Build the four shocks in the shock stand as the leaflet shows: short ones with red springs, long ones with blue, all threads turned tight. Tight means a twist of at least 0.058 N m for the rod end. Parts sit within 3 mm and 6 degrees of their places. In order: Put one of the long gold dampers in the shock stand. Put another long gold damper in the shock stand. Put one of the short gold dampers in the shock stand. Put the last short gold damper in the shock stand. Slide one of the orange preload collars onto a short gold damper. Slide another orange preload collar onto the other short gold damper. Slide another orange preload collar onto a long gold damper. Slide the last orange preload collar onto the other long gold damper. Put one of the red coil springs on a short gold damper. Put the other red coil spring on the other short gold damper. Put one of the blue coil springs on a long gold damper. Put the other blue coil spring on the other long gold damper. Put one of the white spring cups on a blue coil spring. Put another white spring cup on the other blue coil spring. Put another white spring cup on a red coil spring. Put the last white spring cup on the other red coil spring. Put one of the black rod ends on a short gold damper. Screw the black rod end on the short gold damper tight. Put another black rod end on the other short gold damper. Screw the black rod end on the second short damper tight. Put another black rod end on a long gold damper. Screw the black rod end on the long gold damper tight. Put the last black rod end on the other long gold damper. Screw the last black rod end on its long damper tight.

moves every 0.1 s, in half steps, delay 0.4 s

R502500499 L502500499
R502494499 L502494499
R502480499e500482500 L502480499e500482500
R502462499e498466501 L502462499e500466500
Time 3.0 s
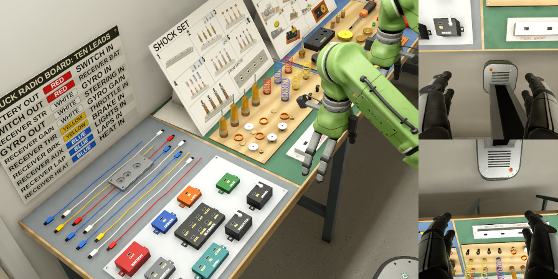C543 R597695497500600500436500423126t518426647i518574647m482574647r482426647e662660467 L554694438500600500564500577126t518574647i518426647m482426647r482574647e604660386

R502448499e500456500 L502448499e502456499
R502448499e502454499 L502448499e502454499
R502450499e500454500 L502450499e500454500
R502452499e500454500 L500452500e500454500
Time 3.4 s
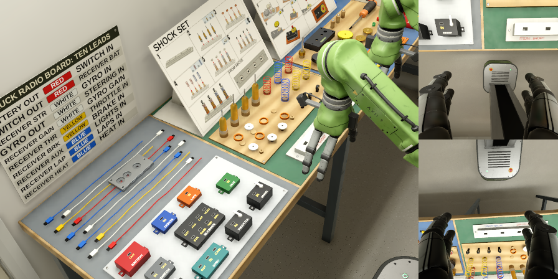C543 R597691497500600500436500423126t518426647i518574647m482574647r482426647e662656467 L554691438500600500564500577126t518574647i518426647m482426647r482574647e604656386

R502462499e500456500 L500462500e500456500
R500478500e500474500 L502478499e500474500
R500492500
hold
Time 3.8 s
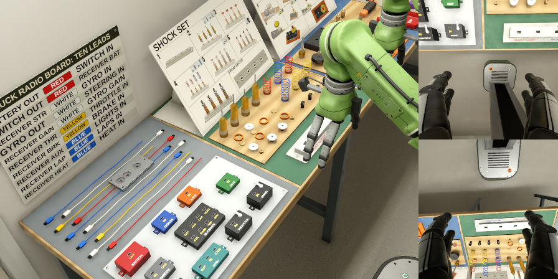C543 R597680497499600500436500423126t518426647i518574647m482574647r482426647e662646467 L554680438500600501564500577126t518574647i518426647m482426647r482574647e604646386

hold
hold
R498506527t500501500i500499500m500499500r500501500 L475504494
R494516555t500507500i500494500m500494500r500506500 L444512489
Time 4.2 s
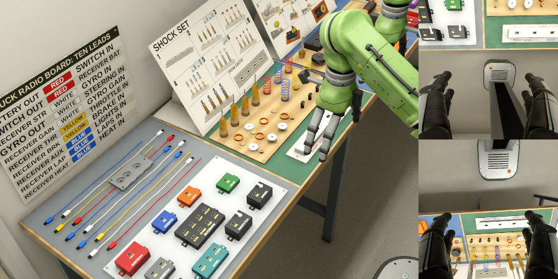C543 R597678497500600500436500423126t518426647i518574647m482574647r482426647e662643467 L554678438500600500564500577126t518574647i518426647m482426647r482574647e604643386

R488524584t500512500i500488500m500488500r500512500 L417520487
R485530603t500511500i500489500m500489500r500511500 L402526485
R484530613t500509499i500489499m500489499r500510499 L394526483
R484530608t500506500i500489500m500489500r500511500e454506551 L394526483e466510518
R488524592t500505500i500489500m500489500r500511500e463498546 L395524482e435500528
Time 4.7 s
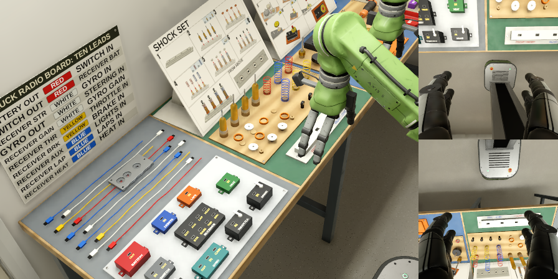C543 R596680504500600500436500423123t518431647i518570647m482570647r482430647e657645470 L547679436500600500564500577126t518574647i518426647m482426647r482574647e600644390

R493518570t500505500i500488500m500488500r500512500e484496524 L399522480e431498525
R500508538t500507500i500489500m500489500r500511500e486506520 L411518481e437494520
R501500513t500508500i500489500m500489500r500511500 L431514486e452488513
Rt500508500i500488500m500488500r500512500 L460508492
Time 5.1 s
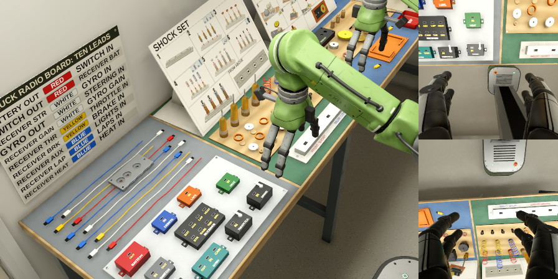C543 R592686526501600499436499423096t518443647i518555647m482555647r482445647e647646480 L526685433501600500564499577126t518574647i518426647m482426647r482574647e588645397

Rt500509500i500488500m500488500r500512500
Rt500509500i500488500m500488500r500512500 L502500499
Rt500509500i500494500m500494500r500506500
Rt500511500i500495500m500495500r500505500
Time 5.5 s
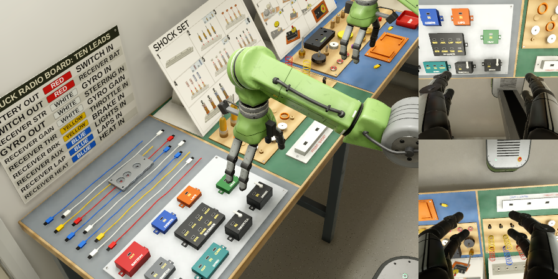C543 R591688533500600499436500423075t518451647i518542647m482542647r482458647e646646483 L509689430501600500564499577126t518574647i518426647m482426647r482574647e577643400

Rt500512500i500496500m500496500r500504500
Rt500502500i500495499m500495499r500505499
Rt500501500i500498500m500498500r500502500 B501502500
Rt500504500r500501500 B503510501
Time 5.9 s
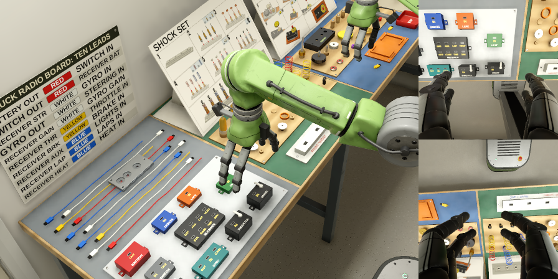C543 R591688533500600500436500423052t518462647i518530647m482530647r482470647e646646483 L508689430500600500564500577126t518574647i518426647m482426647r482574647e577643400

Rt500511498i500489497m500489497r500511497 B506522502
Rt500502500i500499500m500499500r500501500 B510535504
Rt500501500i500502500m500502500r500498500 B513546505
R489498490 B516554506
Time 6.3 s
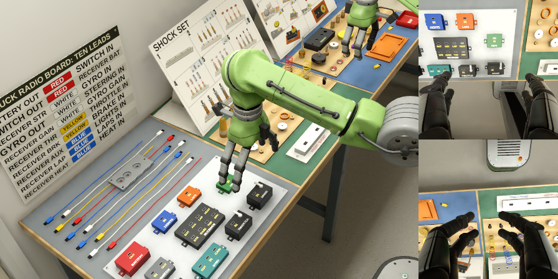C543 R591688533500600500436500423042t518468647i518526647m482526647r482474647e645646482 L508689430500600500564500577126t518574647i518426647m482426647r482574647e576643399

B517558506
B517560506
B516558506
B515553505
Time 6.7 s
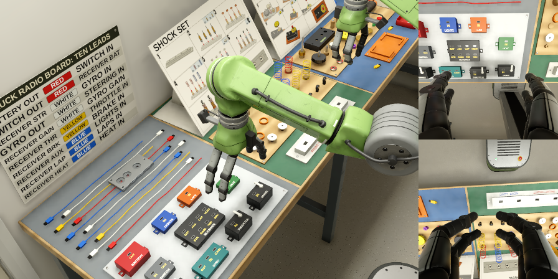C543 R577688524500600500437499422034t518474646i518524646m482524646r482476646e629646472 L495689419500600500563500578126t518574647i518426647m482426647r482574647e561643388

R507498500 B513545504
B510536503
B507524503
B504512502
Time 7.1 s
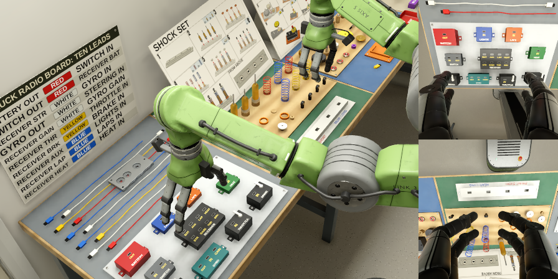C543 R553688508500600500439500421036t518474646i518526646m482526646r482474646e608646457 L473690402500600500561500579126t518574647i518426647m482426647r482574647e542643372

hold
hold
hold
hold
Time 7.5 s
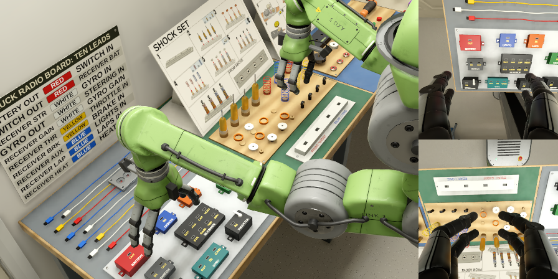C543 R541688498500600500439500420036t518474646i518526646m482526646r482474646e598646451 L462690392500600501561499580126t518574647i518426647m482426647r482574647e533643365

hold
hold
hold
hold
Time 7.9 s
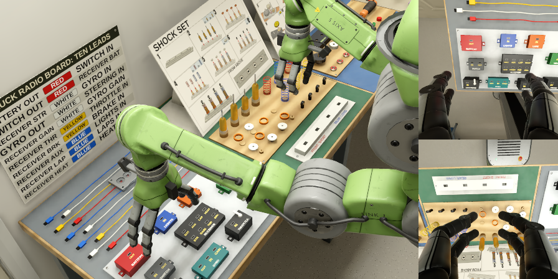C543 R542688500500600500439500421036t518474646i518526646m482526646r482474646e598646451 L463689393500600500561500579126t518574647i518426647m482426647r482574647e533643365

hold
R490506518500502500500t500502500i500499500m500499500r500501500
R472512535500506500500i500497500m500497500r500503500
R453520554500510500500t500506498i500491498m500491498r500509498
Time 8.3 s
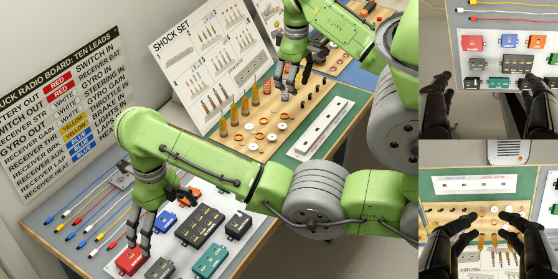C543 R541688499500600500439500420036t518474646i518526646m482526646r482474646e598646451 L462690392500600500561500580126t518574647i518426647m482426647r482574647e533643365

R443524568500512500500t500501500i500499500m500499500r500501500
R438526575501514502500t500499501r500499501
R439526577502514503500
R441526576502514503500
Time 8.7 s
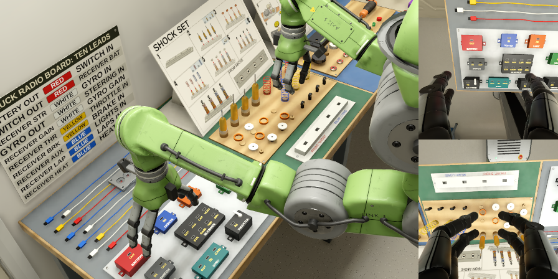C543 R538690504500600500437500422032t518476646i518525646m482525646r482475646e592647456 L463689392500600500561500580126t518574647i518426647m482426647r482574647e533643365

R443524572502514503500
R452520560504512502500
R465514542504508502500
R480506521
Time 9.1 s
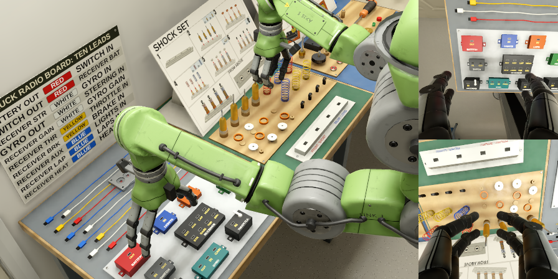C543 R524696519501600499430500428032t518476647i518524646m482524646r482476647e579644469 L462689393500600500561500580126t518574647i518426647m482426647r482574647e533643365

hold
R502500499501500502500
hold
hold
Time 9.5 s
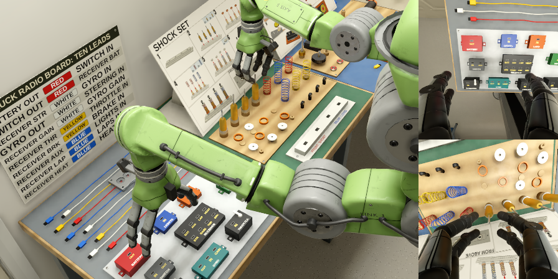C543 R515700530501600500425500434032t518476647i518524646m482524646r482476647e571639477 L462689393500600500561500580126t518574647i518426647m482426647r482574647e533643365

R502522499
R499546498
R501556497
R502546499
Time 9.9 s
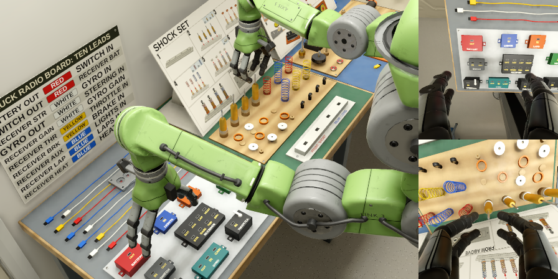C543 R515700530500600500425500434032t518476647i518524646m482524646r482476647e571639477 L463689392500600500561500580126t518574647i518426647m482426647r482574647e533643365

R503530498
hold
hold
hold
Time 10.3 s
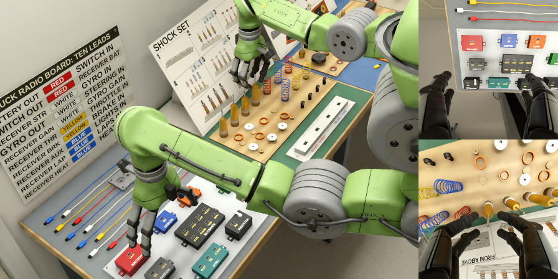C543 R514709530500600500425500434032t518476647i518524646m482524646r482476647e571642478 L462689393500600500561500580126t518574647i518426647m482426647r482574647e533643365

hold
hold
hold
R503496498
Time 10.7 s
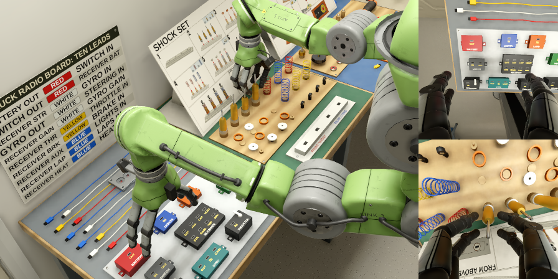C543 R515711530500600500425500434032t518476647i518524646m482524646r482476647e571643478 L462689393500600500561500580126t518574647i518426647m482426647r482574647e533643365

hold
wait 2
Rt500507500i500495501m500495501r500506500
Rt500511500i500490501m500490501r500511500
Rt500504499i500497499m500497499r500505499
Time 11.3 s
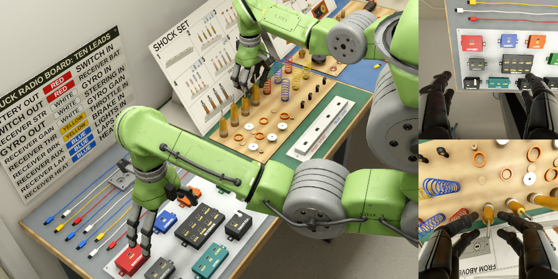C543 R515711530500600500425500434032t518476647i518524646m482524646r482476647e571643477 L462689393500600500561500580126t518574647i518426647m482426647r482574647e533643365

Rt500507498i500490497m500490497r500511497
Rt500501500i500499500m500496500r500504500
Rt500504499i500495499m500496499r500504499
Rt500507497i500489496m500493497r500507497
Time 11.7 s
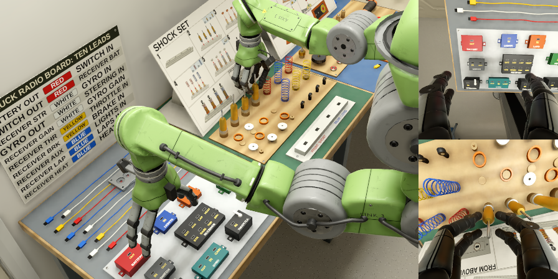C543 R515711530500600500425500434018t518484647i518518647m482518647r482483647e571643477 L462689393500600500561500580126t518574647i518426647m482426647r482574647e533643365

Rt500512495i500483493m500487494r500513494
R502492499
R501482497i500483494
R501468497
